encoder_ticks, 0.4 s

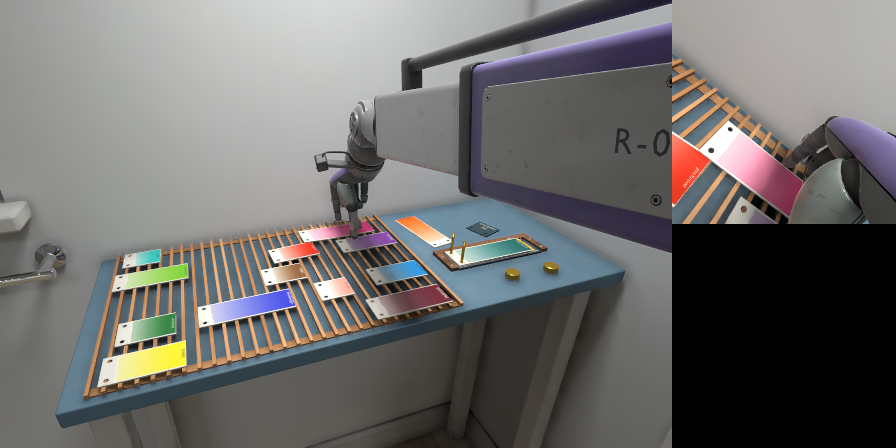R joints 5 78 198 4 -45 -7, 807 -36 39, -8 0 -100, 100 0 -8, 44, tips 15 3 122, 15 89 121, 7 36 86, -9 31 78, -18 32 70. Torso joints 692. Base. Camera 142 208 396, 84 -29 -45, -33 -95 -1
2099,2933,198,2089,1533,1974,44,15,3,122,15,89,121,7,36,86,-9,31,78,-18,32,70,692,0,0,2048

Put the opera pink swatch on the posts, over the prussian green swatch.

2083,2926,198,2082,1571,1993,27,16,16,107,16,79,105,7,36,87,-9,31,78,-18,33,70,692,0,0,2048
